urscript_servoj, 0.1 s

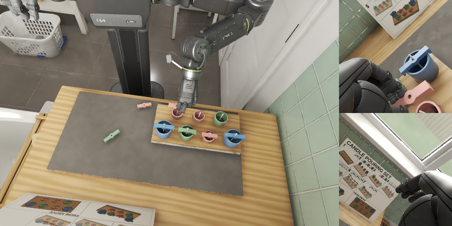R joints 162 5 -126 72 123 -81 62, 491 -24 508, 10 -6 -99, 97 -23 11, 81, tips 13 -10 103, 18 89 104, 3 90 105, -11 90 102, -24 88 86. L joints 96 74 -99 130 59 -62 55, 466 246 121, 1 0 -100, -99 16 -1, 9, tips 12 -29 105, 20 -50 105, 5 -52 105, -8 -35 49, -18 -34 44. Torso joints 708. Base. Camera 822 157 713, -48 7 -87, 3 100 6
servoj([2.8211, 0.0886, -2.1929, 1.2625, 2.1443, -1.4079, 1.0829]) # right
rq_move(0) # right
set_thumb([0.013, -0.010, 0.103]) # right
set_index([0.018, 0.089, 0.104]) # right
set_middle([0.003, 0.090, 0.105]) # right
set_ring([-0.011, 0.090, 0.102]) # right
set_little([-0.024, 0.088, 0.086]) # right
servoj([1.6767, 1.2901, -1.7276, 2.2698, 1.0329, -1.0881, 0.9639]) # left
rq_move(226) # left
set_thumb([0.012, -0.029, 0.105]) # left
set_index([0.020, -0.050, 0.105]) # left
set_middle([0.005, -0.052, 0.105]) # left
set_ring([-0.008, -0.035, 0.049]) # left
set_little([-0.018, -0.034, 0.044]) # left
set_torso([0.708])
set_base([0.000, 0.000, 0.0000])

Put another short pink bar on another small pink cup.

servoj([2.8199, 0.0894, -2.1940, 1.2625, 2.1433, -1.4069, 1.0822]) # right
servoj([1.6417, 1.3261, -1.7456, 2.2701, 0.9983, -1.0529, 0.9471]) # left
rq_move(255) # left
set_thumb([0.013, -0.038, 0.102]) # left
set_index([0.019, -0.047, 0.104]) # left
set_middle([0.005, -0.048, 0.104]) # left
set_ring([-0.008, -0.035, 0.048]) # left
set_base([0.000, 0.000, 0.0003])
